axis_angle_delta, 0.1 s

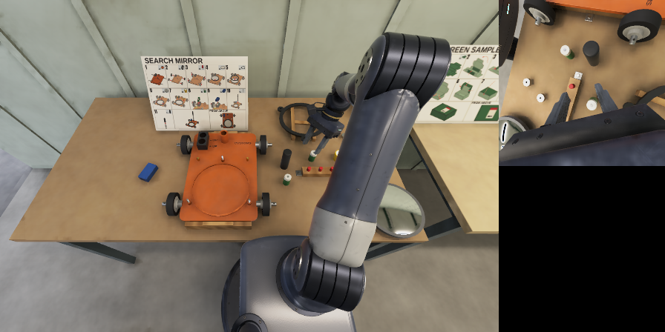R 485 -75 117, -29 29 -91, 83 55 -9, 50. Base. Head 0 57. Camera 11 153 716, 54 0 -84, 0 -100 0

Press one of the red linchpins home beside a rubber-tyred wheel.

position: -2.4 -4.1 -0.9; rotation: -0.35 -0.55 0.76 17.2; gripper: 4.4
base: 0.0 0.0 0.0
